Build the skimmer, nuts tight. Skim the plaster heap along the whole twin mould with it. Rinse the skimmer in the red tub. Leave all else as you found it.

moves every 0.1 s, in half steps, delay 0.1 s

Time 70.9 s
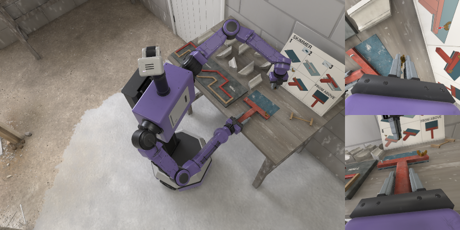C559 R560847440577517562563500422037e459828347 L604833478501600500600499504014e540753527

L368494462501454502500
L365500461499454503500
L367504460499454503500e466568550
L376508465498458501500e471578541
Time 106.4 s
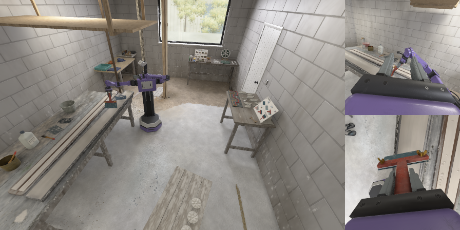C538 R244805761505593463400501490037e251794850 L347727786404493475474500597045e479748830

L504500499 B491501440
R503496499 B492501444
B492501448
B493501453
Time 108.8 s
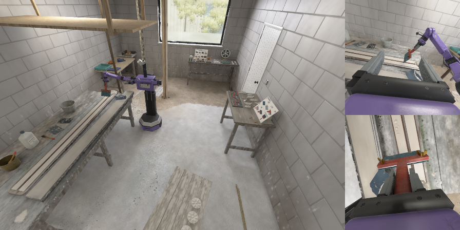C538 R192807856495592461401502516037e253797922 L308761800402516509510500600094e446757799

R454510637497490503500 L480634455499498474500e465528486
R464510640495490502500 L481628457499498474500
R474508641 L485602465497500478500
R481510644496498501500 L490574475497500484500
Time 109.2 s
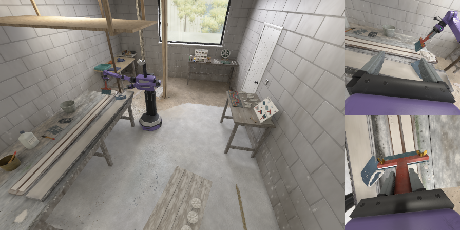C538 R185809877497591459401501510037e256795928 L304782793405529509509500600094e441762796

R492510643 L496544486
R500510644497504501500
R509510643497504501500
R517510644496504501500
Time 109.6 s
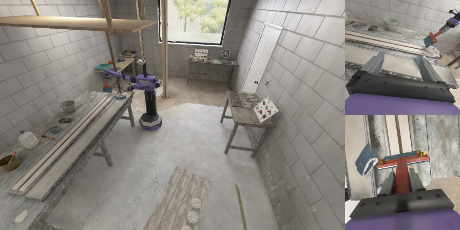C538 R183811900497591458401501510037e261793934 L303789791406534508509500600094e438765795

R522512643496504501500
R524512644 L500500500
R524512644497504501500
R524512642497504501500
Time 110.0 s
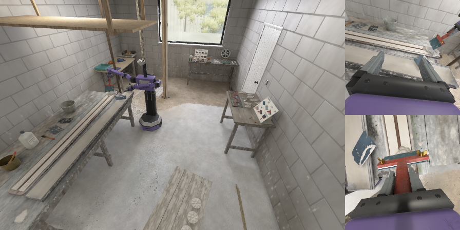C538 R186814923496590456401501512037e267790940 L303790791406534508509500600094e438765795

R525514640496504501500
R524518636
R522526618497502501500
R517532595
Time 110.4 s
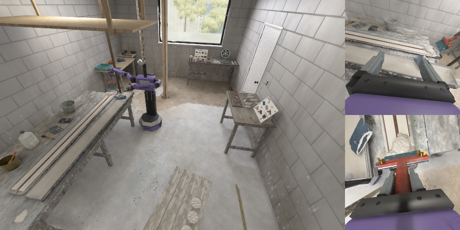C538 R189817945495589454401501513037e270786943 L303790791406534508509500600094e438765795

R512540568
R508538543
R505528523
R503514510
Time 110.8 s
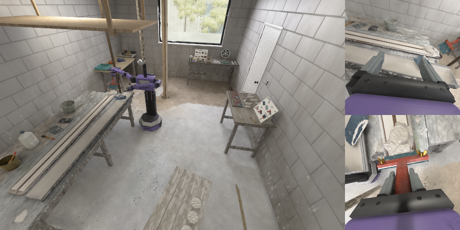C538 R191823955494589455401501514037e267784940 L303790791406534508509500600094e438765795

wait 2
R503498499
hold
R504500501
R510514508
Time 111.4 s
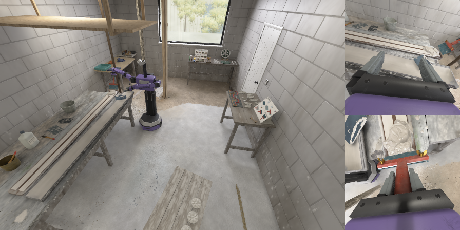C538 R191824956494589455401501514037e267785940 L303790791406534508509500600094e438765795

R516532516
R517544519
R516548514496500501500
R511546504491502501500
